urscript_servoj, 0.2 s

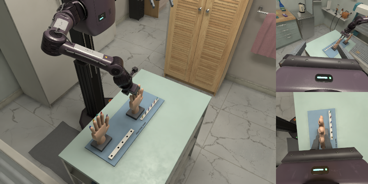R joints 102 60 -125 96 -47 26 -139, 489 -248 206, 2 47 -88, 100 -3 0, 16. L joints -38 67 71 143 -55 19 -82, 415 217 519, 65 -64 -41, -69 -72 5, 110. Torso joints 916. Base. Camera 968 -987 1107, -36 60 -71, 86 52 0
servoj([1.7854, 1.0535, -2.1815, 1.6694, -0.8258, 0.4481, -2.4345]) # right
rq_move(217) # right
servoj([-0.6553, 1.1683, 1.2388, 2.4918, -0.9685, 0.3254, -1.4365]) # left
rq_move(0) # left
set_torso([0.916])
set_base([0.000, 0.000, 0.0000])

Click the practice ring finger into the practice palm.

servoj([1.7822, 1.0536, -2.1821, 1.6688, -0.8232, 0.4453, -2.4356]) # right
rq_move(255) # right
set_base([0.000, 0.000, 0.0001])
